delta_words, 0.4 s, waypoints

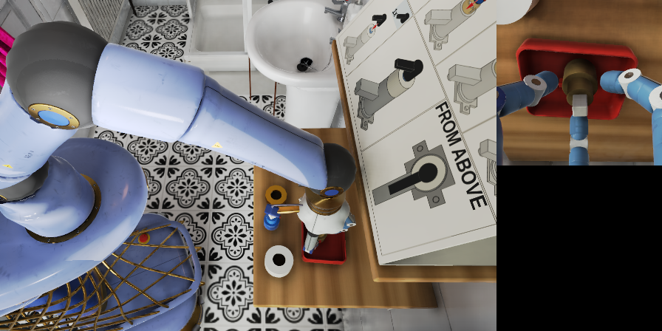R 131 635 215, 12 99 0, 50 -6 87, 43, tips 0 -30 147, 26 15 147, -25 14 147. Camera 1486, -2 86 50, 100 3 0

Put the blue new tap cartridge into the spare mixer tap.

R left 19 up 44 away 6 ccw 5 tipright 4 open 1t500501500i500499500m499500500
